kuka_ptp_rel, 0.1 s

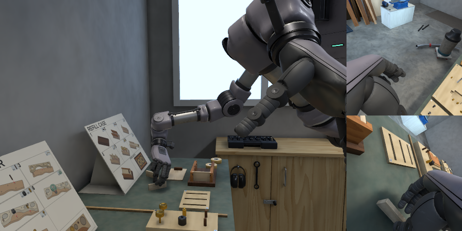R joints 14 31 65 73 -79 -125, 466 -411 33, 39 5 -92, -12 99 0, 22, tips 15 29 124, 22 66 126, 5 65 125, -11 40 66, -27 37 59. L joints 33 5 94 -35 -108 118, 572 420 367, 63 13 -77, 49 -84 25, 96, tips 15 12 123, 26 -105 124, 5 -106 125, -16 -106 122, -40 -102 103. Torso joints 668. Base. Camera 793 647 439, -35 -93 -13, -93 36 -2

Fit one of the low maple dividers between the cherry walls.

R: PTP_REL {A1 0.33, A2 -0.32, A3 -1.22, A4 -0.17, A5 0.27, A6 -0.90}
R: GRIP(22.0)
